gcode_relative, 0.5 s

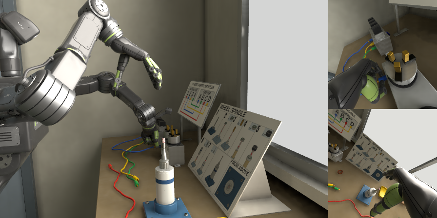R 430 -264 368, 0 0 -100, 100 0 0, 96, tips 15 -12 123, 21 106 124, 4 106 125, -13 107 122, -28 104 102. L 563 199 35, 24 -7 -97, 2 -100 8, 1, tips 15 -35 105, 20 -57 108, 6 -45 63, -10 -43 56, -22 -42 51. Base. Camera 352 -1050 418, 19 97 -15, 98 -20 -3

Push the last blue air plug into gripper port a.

T1 G91 G1 X-2.0 Y-0.5 Z0.6 A0.0 B-0.1 C0.0 S96.0
T2 G91 G1 X12.1 Y0.1 Z1.5 A0.0 B-0.1 C0.0 S0.0
T2 M100 (thumb) -0.8 -1.7 -1.6
T2 M100 (index) 0.5 0.2 2.0
T2 M100 (ring) 0.1 0.1 -1.2
M100 (base) -0.3 0.0 0.0
